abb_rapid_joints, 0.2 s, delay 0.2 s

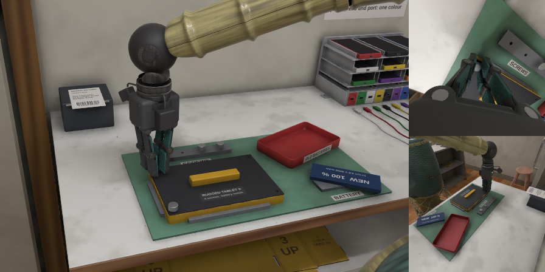R joints 129 10 56 96 -51 -67 49, 701 111 49, 0 0 -100, 28 -96 0, 13. Torso joints 393. Camera -31 285 513, 82 -31 -47, -33 -94 5
MoveAbsJ [129.0,10.2,56.2,95.6,-50.7,-66.6,48.9], vmax, fine, tool0;
g_MoveTo 13.0;
Set_torso [393.1];

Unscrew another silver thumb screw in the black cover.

MoveAbsJ [122.5,13.9,64.7,95.6,-58.7,-72.7,2.3], vmax, fine, tool0;
g_MoveTo 7.1;
